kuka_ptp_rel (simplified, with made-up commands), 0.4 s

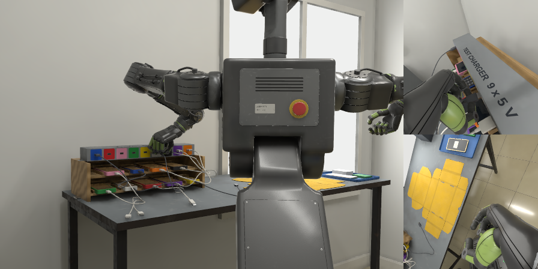R joints 117 79 -115 76 -51 77 -120, 471 -420 265, -3 91 -42, 55 -33 -77, 8, tips 17 30 107, 18 64 108, 6 44 74, -10 40 66, -21 39 59. L joints 107 43 -126 94 -103 104 -3, 484 393 146, 25 25 -94, 56 -83 -7, 3, tips 17 -34 106, 18 -58 108, 6 -45 63, -11 -43 56, -22 -42 51. Torso joints 418. Base. Camera -1056 143 303, 100 5 -5, 5 -100 1

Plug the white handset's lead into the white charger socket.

R: PTP_REL {A1 -0.04, A2 -0.05, A3 -0.01, A4 -0.08, A5 0.04, A6 -0.01, A7 -0.05}
R: GRIP(8.5)
L: PTP_REL {A1 -0.67, A2 -0.81, A3 0.80, A4 -2.64, A5 2.02, A6 0.72, A7 0.79}
L: GRIP(0.0)
L: SET_thumb({thumb_x 1.5, thumb_y -6.8, thumb_z -6.2})
L: SET_index({index_x 1.6, index_y 4.7, index_z -6.0})
